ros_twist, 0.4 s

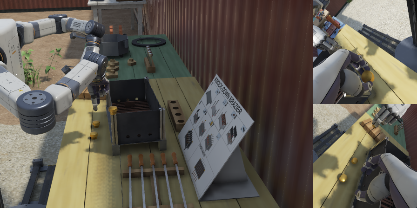R 421 -103 165, 0 -1 -100, 0 100 -1, 47, tips 15 16 125, 24 77 125, 6 78 125, -10 40 66, -22 39 60. L 382 172 182, 0 0 -100, 29 96 0, 23, tips 15 -27 124, 24 -66 125, 5 -65 124, -10 -41 57, -22 -41 52. Base. Camera 501 -1454 732, 11 91 -39, 99 -12 -2

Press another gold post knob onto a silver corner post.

right_twist: {linear: {x: -0.038, y: 0.062, z: -0.189}, angular: {x: 0.00, y: 0.00, z: 0.00}}
right_gripper: {position: 0.046}
right_thumb: {thumb_x: 0.000, thumb_y: 0.000, thumb_z: 0.000}
right_index: {index_x: 0.000, index_y: 0.000, index_z: 0.000}
right_middle: {middle_x: 0.000, middle_y: 0.000, middle_z: 0.000}
right_ring: {ring_x: 0.000, ring_y: 0.000, ring_z: 0.000}
right_little: {little_x: 0.000, little_y: 0.000, little_z: 0.000}
left_twist: {linear: {x: 0.153, y: -0.040, z: 0.088}, angular: {x: -0.01, y: 0.01, z: 0.54}}
left_gripper: {position: 0.008}
left_thumb: {thumb_x: -0.002, thumb_y: 0.009, thumb_z: 0.002}
left_index: {index_x: 0.002, index_y: -0.005, index_z: 0.002}
left_middle: {middle_x: 0.003, middle_y: -0.004, middle_z: 0.002}
left_ring: {ring_x: -0.002, ring_y: -0.003, ring_z: -0.003}
left_little: {little_x: 0.000, little_y: 0.000, little_z: 0.000}
cmd_vel: {linear: {x: 0.000, y: 0.000}, angular: {z: 0.000}}
